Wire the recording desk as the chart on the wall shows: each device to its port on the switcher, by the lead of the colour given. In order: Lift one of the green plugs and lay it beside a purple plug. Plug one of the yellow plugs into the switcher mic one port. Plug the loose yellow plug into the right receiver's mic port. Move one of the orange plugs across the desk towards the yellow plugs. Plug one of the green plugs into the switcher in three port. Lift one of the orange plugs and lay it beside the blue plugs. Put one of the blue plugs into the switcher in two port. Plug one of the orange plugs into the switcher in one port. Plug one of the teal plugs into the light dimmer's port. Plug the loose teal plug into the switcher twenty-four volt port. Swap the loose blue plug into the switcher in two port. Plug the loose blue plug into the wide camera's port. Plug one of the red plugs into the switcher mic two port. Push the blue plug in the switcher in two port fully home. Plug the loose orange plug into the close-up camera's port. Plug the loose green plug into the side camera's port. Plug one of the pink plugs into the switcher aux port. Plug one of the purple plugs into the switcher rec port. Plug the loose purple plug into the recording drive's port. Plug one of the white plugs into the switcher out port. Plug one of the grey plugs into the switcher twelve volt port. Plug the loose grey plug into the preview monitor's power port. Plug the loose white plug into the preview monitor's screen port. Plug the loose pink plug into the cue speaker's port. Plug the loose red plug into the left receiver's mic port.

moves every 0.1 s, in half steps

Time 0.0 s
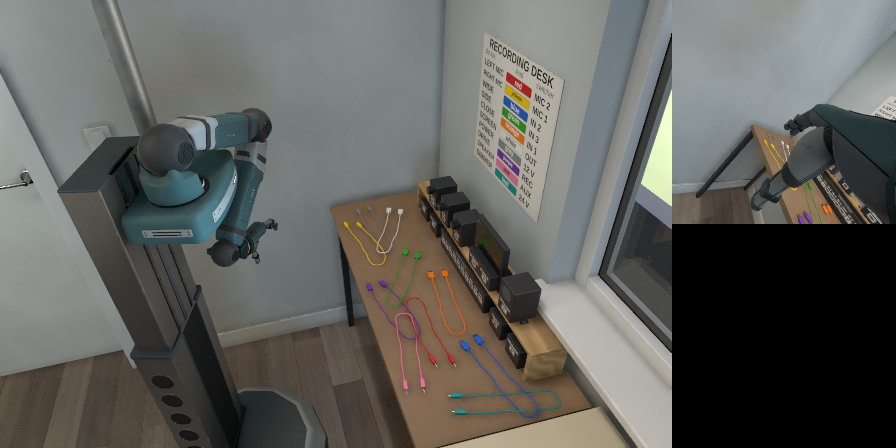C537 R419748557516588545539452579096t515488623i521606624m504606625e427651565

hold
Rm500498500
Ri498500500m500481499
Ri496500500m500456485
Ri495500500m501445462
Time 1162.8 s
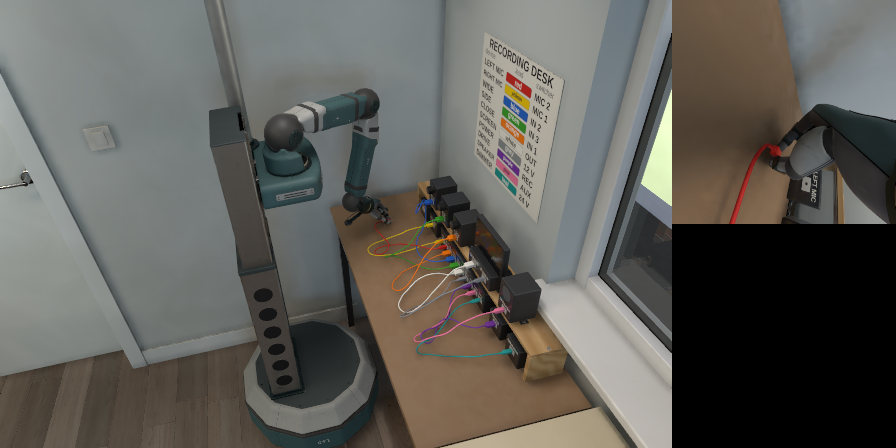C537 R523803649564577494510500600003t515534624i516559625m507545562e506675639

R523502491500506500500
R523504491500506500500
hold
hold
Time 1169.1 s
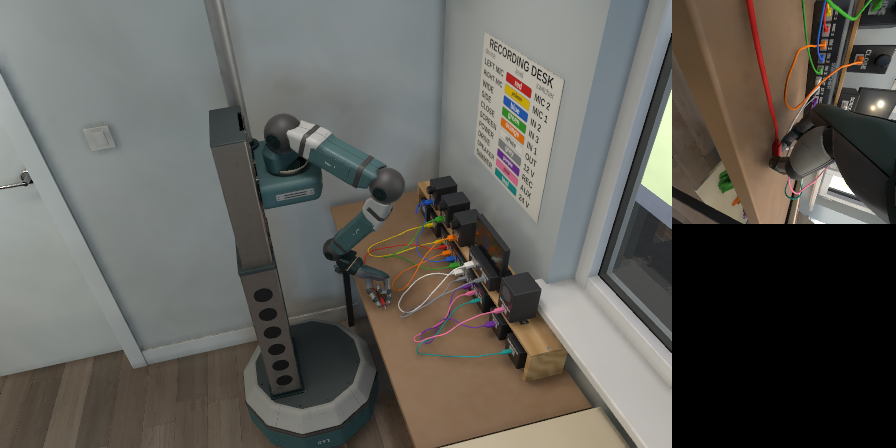C537 R510804538520567428596500527005t515533624i516560625m507545562e516692541

Rt500493500i499508500m500499505
Rt500495500i499509500
Ri499507500m500499508
R500498502i500505500
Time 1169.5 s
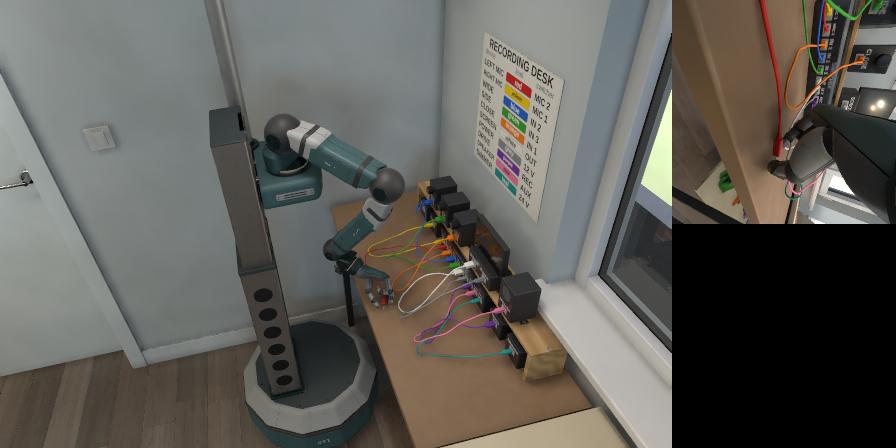C537 R510804538520567428596500527013t514528624i515569625m507543569e516692541

R500490502i500501501m499501504
R499480506500498500500t501504500i501497500m499500504
R495476513496494499500t501510498i501490498m500500501
R493478521492490498500t500502500i500496499m500500502
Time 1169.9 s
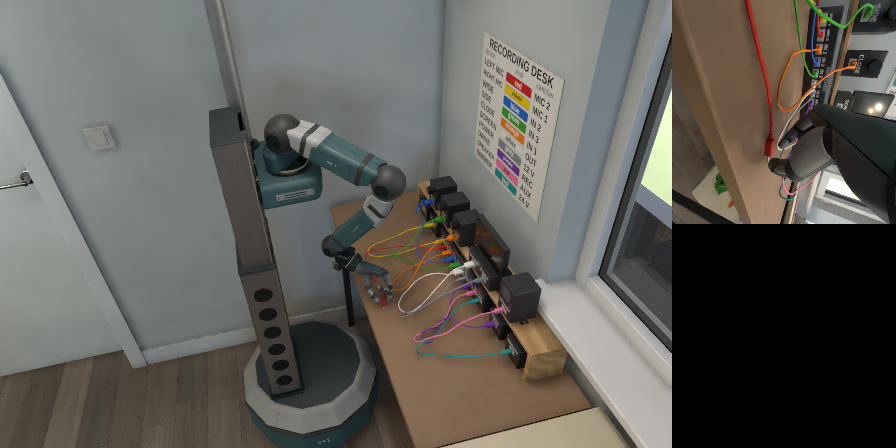C537 R509800540522566428595500530006t515533623i516564624m506543573e517691542

R490480526493488496500t500496501i500500501
R489480528493488496500
R491488519494492499500
R499496506
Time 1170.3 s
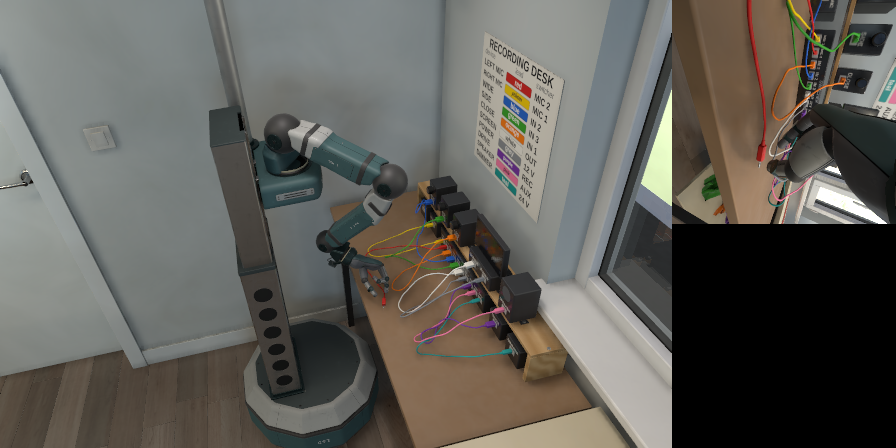C537 R508796545528562427593500536013t515528625i516566626m506544574e519692546

hold
hold
hold
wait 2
R508512494512506503500
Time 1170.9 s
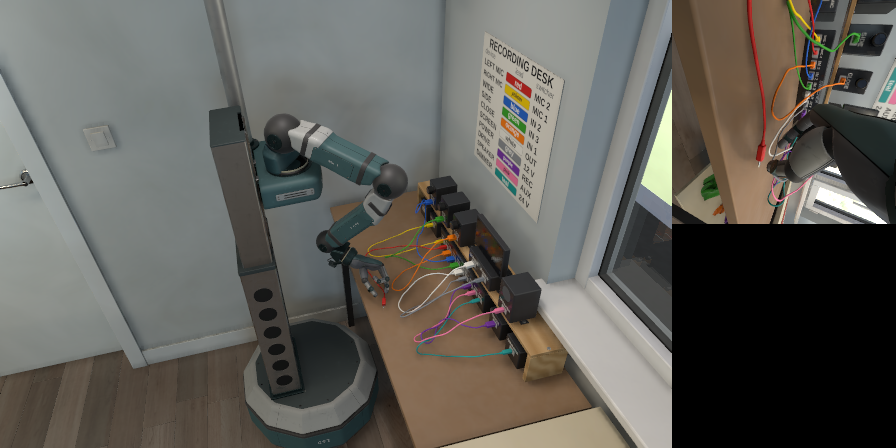C537 R508796544528562427593500536013t515528625i516566626m506544574e519692546

R517522488521514507500
R518524486519512507500
R510522492513508505500
R505518497
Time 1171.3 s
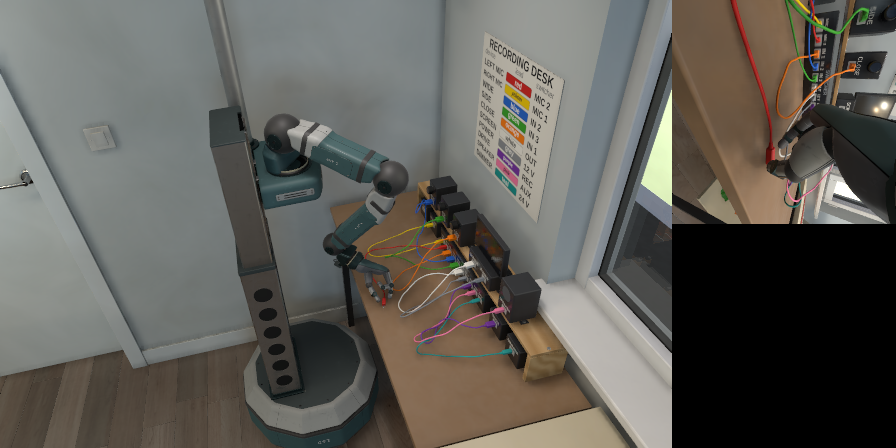C537 R510802542520571433596500529013t515527625i516566626m506544574e519689544

R502516499
hold
hold
Rt500506500i500493500
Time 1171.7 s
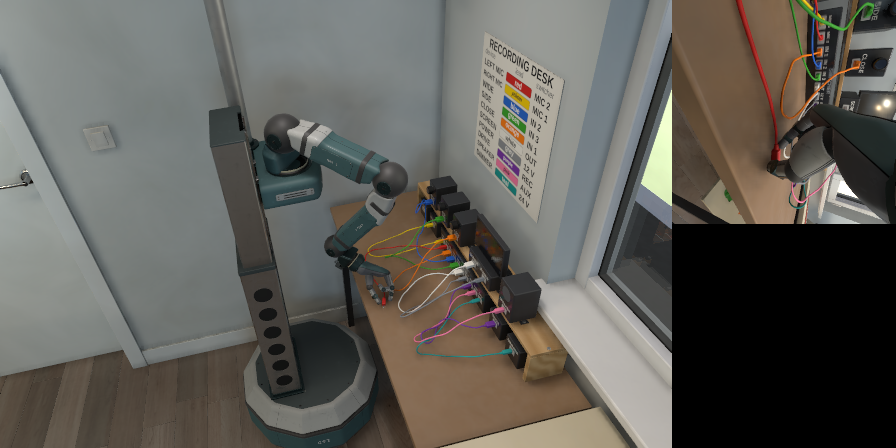C537 R511803542520572433596500529013t515528625i515566626m506544574e519690544

hold
R500502500t500506500i500492500
Rt500506500i501491499
Rt500505500i501490499
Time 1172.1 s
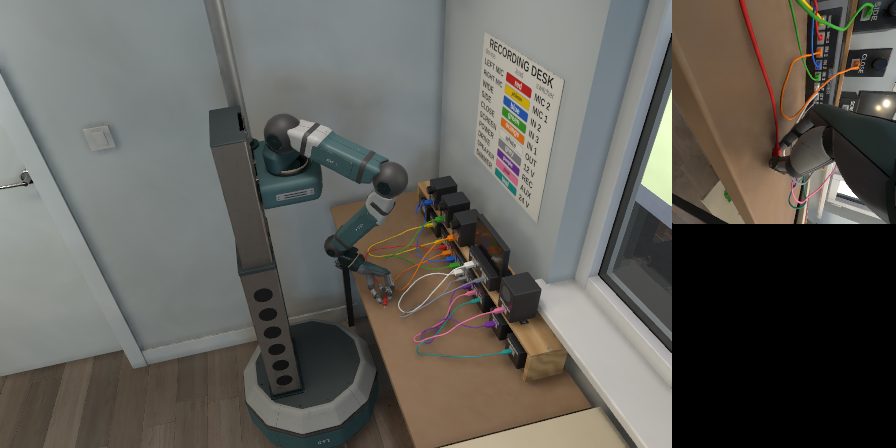C537 R511803542520572433596500529003t515534625i515561627m506544574e519690544

Rt500501500i501492499
Rt501507497i502489496m500500499
Rt502514494i503483493m500500497
Rt503520492i504480491
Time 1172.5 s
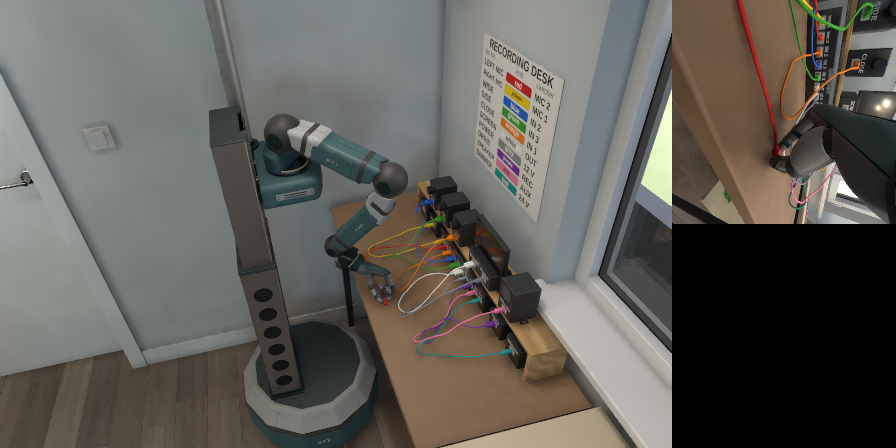C537 R511803542520572433596500529000t515535624i516557626m506544572e519690544

Rm500500497
Rm500500497
Rm500500497
Rt503518494m500500497
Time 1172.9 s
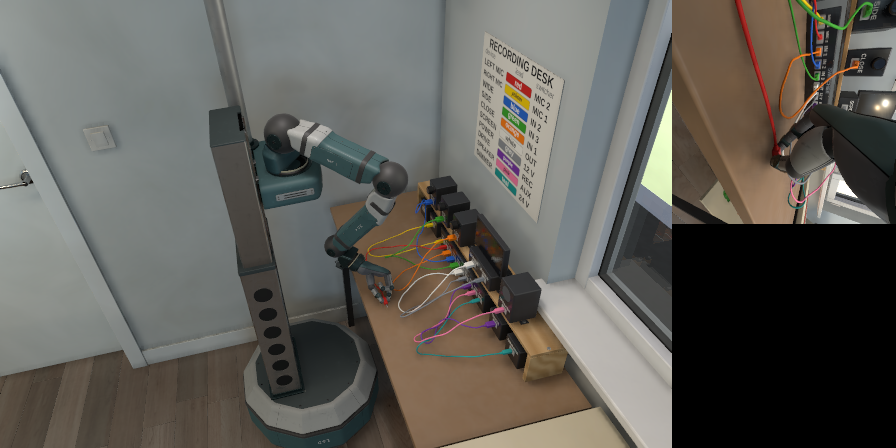C537 R511803542520572433596500529000t514536624i518557626m506544569e519689544

hold
Rt504518494m500500497
hold
Rm500500497
Rt502509497i500490497m500500499
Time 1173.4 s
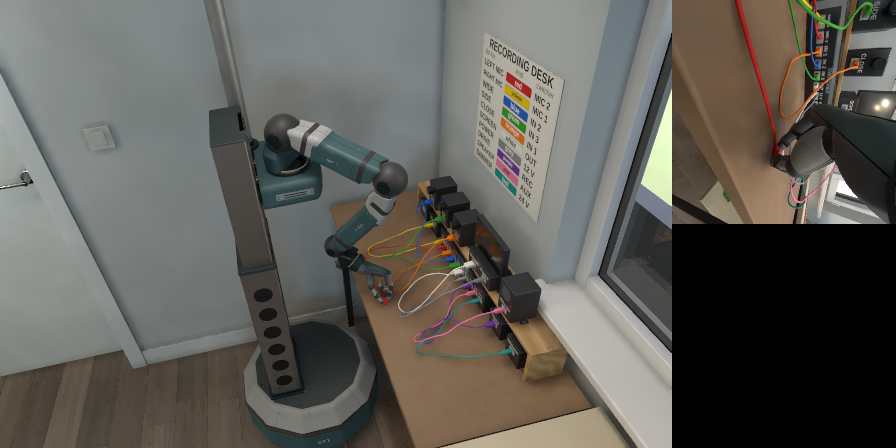C537 R511803542520571433596499529000t514536624i518557626m506544565e519690544

Rt499500500i500499500m500500502
Rt500498500i500502500m500500502
Rt500496500i501504500
Rt501494500i500509500m500500502
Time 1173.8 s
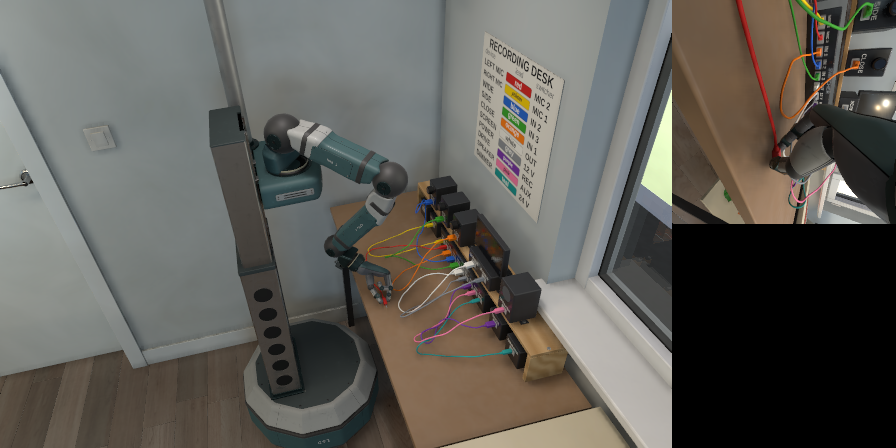C537 R511803542520572433596500529004t514533624i517558626m506544566e519690544

Rt501493500i499510500m500500502
Rt501497500i498510500m500500502
Ri498508500m500500502
Ri498506500m500500502
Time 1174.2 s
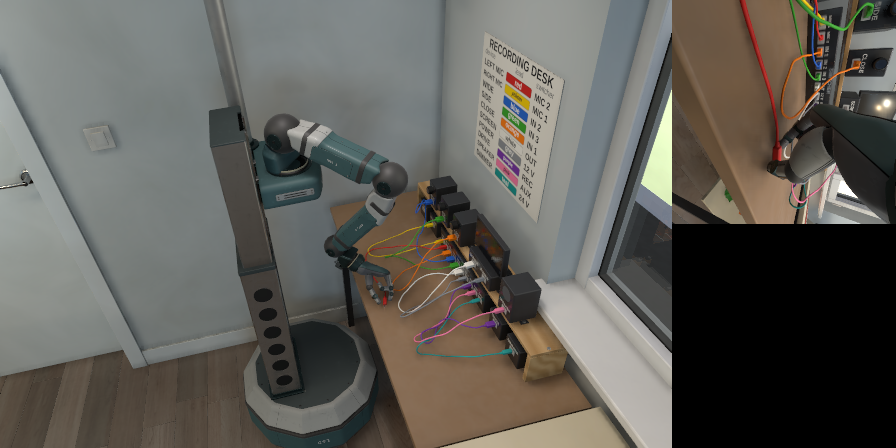C537 R511804542520572433596500529013t515527624i515567625m506544569e519690544

R500502500i499503500m500500502
Rt501505499i500498499m500500504
Rt502511498i502490498m500500502
Rt502516496i502484497m500500498
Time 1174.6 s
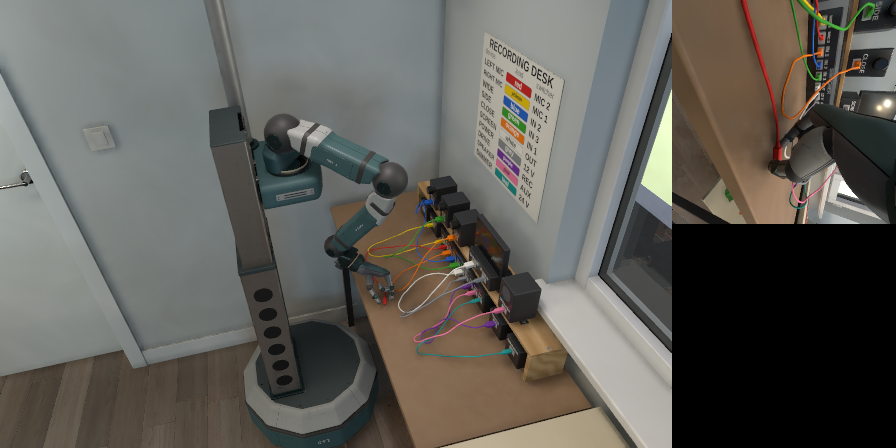C537 R511804542520572433596500529009t514531624i515567624m506543572e519690544

Rt502511497i502488498
Rt501505498i501495499m500500497
R500502500t500501500i500499500m500500497
Rt500500501i500501500m500500497
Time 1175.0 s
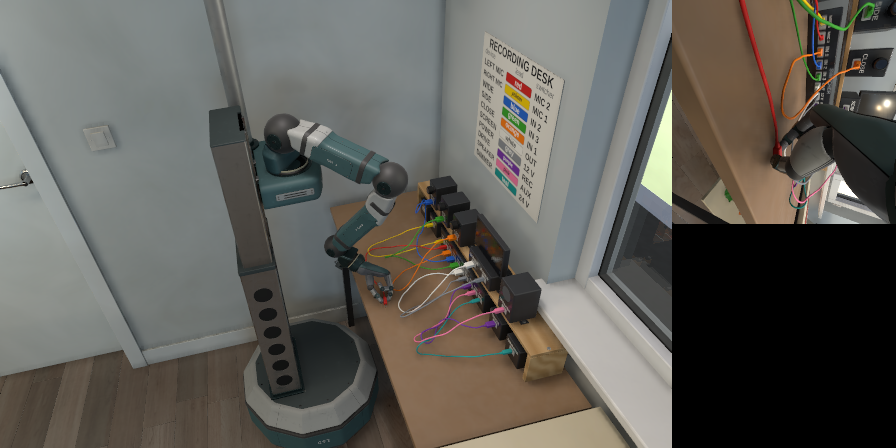C537 R511804542520572433596500529001t515536623i516561624m507544568e519690544

Rt500500501i500501501m500500497
Ri500502501
R502500500t501500500m500500501
Rt501500500m500500503
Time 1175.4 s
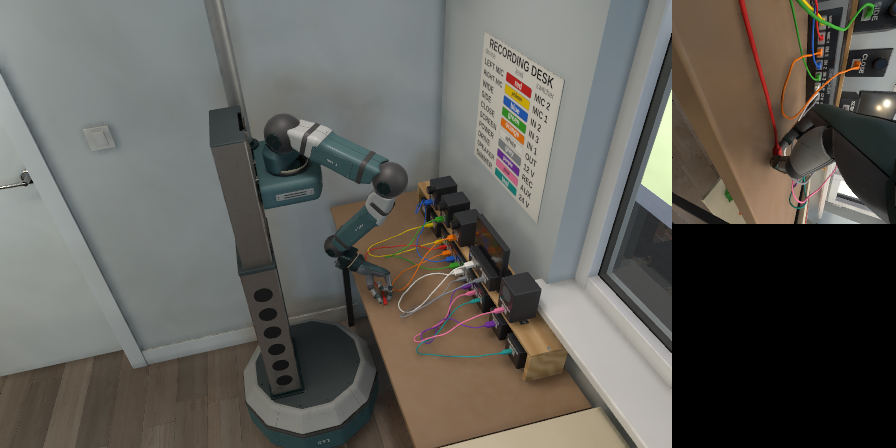C537 R511804542520572433596500529003t515535624i516561624m507544566e519690544

R504498499m500500504
R508498502500498500500t500499500
R512500503t500495500i500501500m500500503
R512500503500498500500
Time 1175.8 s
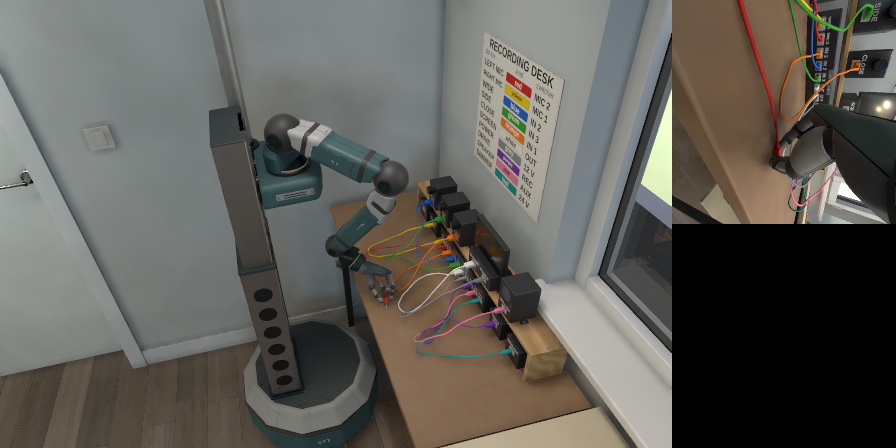C537 R512803543521572434595500530005t515534624i516563625m507543570e519689545

R512500503500498500500t500495501i499502501m500500502
R512500503500498500500t500497501m500500502
R510500502500498500500m499500502
R501500504t500499500m499500502
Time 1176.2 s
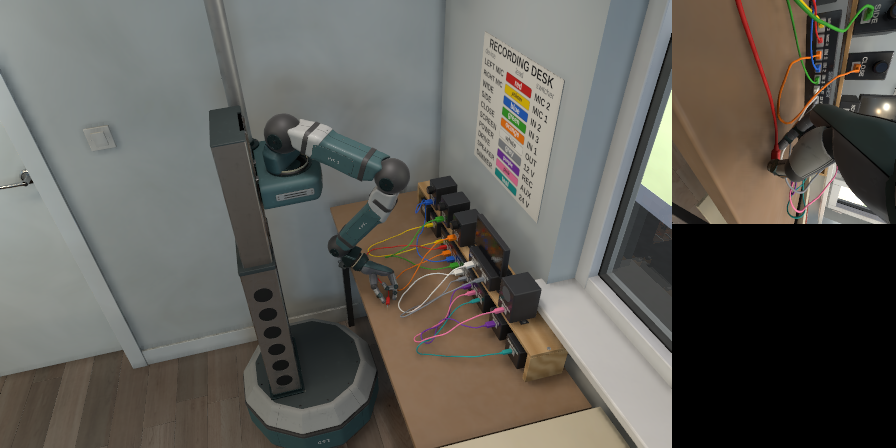C537 R514803543522572434595500531011t515529625i515565626m507543572e520688546

R495500505m500500502
R493500504
R495500503
hold
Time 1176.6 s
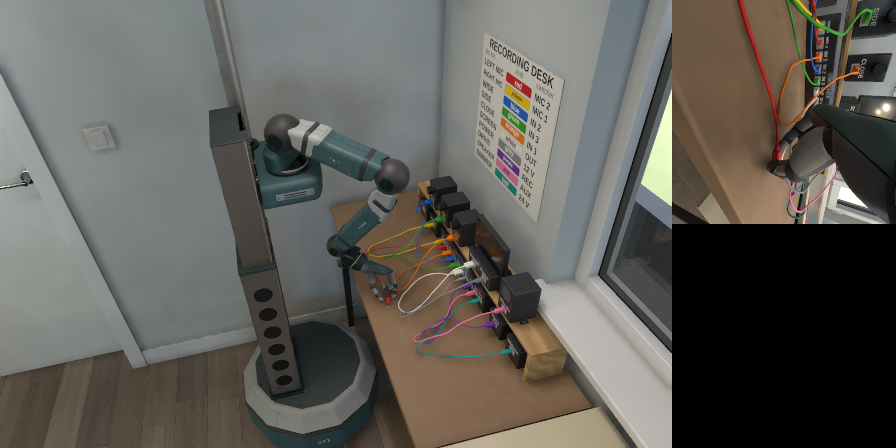C537 R513803544522572434595500532011t515528624i515565626m507543574e520689546

hold
hold
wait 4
R507498498512508503500
R512494495525518506500
